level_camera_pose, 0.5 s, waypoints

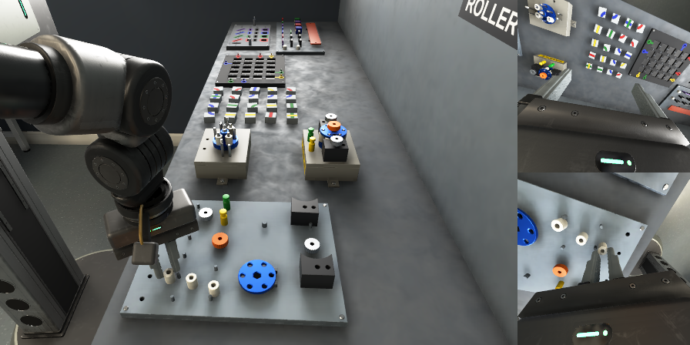R -149 423 311, 0 100 0, -89 0 -46, 15. L -14 117 875, 0 100 0, -3 0 100, 110. Base. Camera 449, -1 62 79, 100 2 0
R463606328500600500411500454015 L497529469500600500497500600110 B500500500

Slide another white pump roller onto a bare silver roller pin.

R465591340500600500411500455000
